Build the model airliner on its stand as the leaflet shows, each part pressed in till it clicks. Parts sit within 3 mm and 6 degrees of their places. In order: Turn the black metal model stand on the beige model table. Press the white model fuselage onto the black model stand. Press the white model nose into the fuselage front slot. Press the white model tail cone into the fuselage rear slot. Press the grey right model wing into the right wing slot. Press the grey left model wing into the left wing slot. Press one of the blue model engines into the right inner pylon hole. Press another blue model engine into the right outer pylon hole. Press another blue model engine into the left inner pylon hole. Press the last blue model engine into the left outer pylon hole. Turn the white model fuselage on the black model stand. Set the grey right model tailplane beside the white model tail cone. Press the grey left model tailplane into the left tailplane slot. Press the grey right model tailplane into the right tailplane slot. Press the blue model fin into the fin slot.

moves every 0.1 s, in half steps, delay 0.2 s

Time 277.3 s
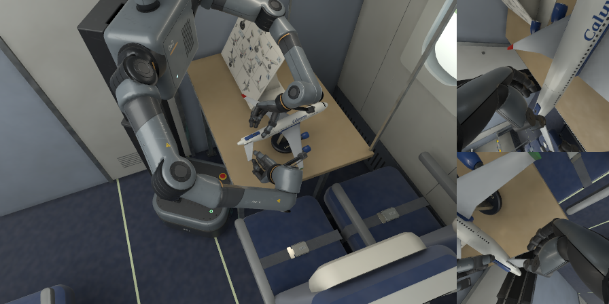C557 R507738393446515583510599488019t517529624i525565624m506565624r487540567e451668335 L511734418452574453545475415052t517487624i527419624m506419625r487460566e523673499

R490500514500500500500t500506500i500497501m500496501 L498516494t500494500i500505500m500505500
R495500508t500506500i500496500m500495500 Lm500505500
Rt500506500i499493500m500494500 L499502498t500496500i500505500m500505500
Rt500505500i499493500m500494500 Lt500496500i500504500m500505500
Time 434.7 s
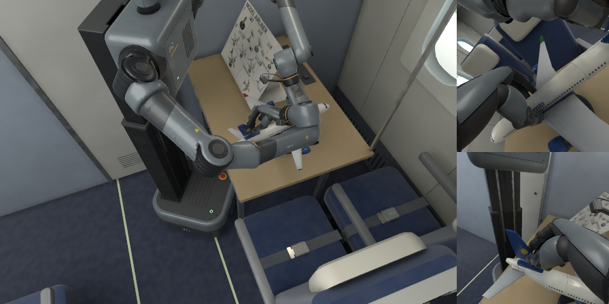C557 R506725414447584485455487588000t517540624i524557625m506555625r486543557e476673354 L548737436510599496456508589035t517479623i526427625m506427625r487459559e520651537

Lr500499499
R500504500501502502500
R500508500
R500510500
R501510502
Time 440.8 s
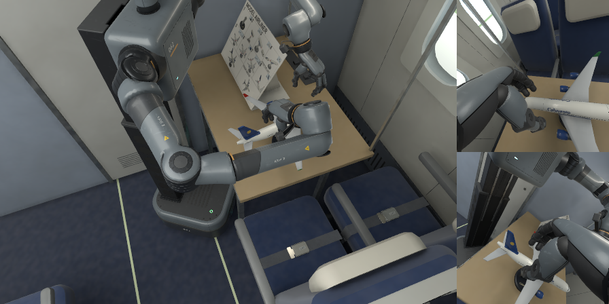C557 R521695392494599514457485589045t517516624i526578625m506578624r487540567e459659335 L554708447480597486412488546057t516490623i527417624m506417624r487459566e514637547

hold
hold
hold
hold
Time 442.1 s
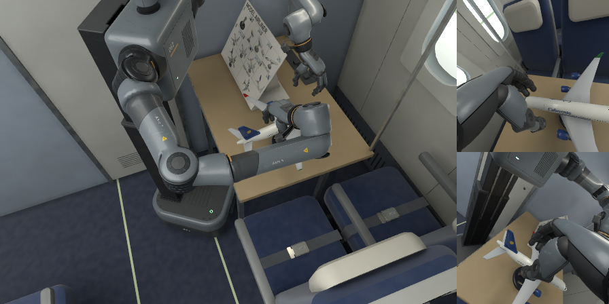C557 R521695392493599514457485589045t517516624i526578625m506578624r487540567e459659335 L554708447481597486411489545057t516490623i527417624m506417624r487459566e514636546

done
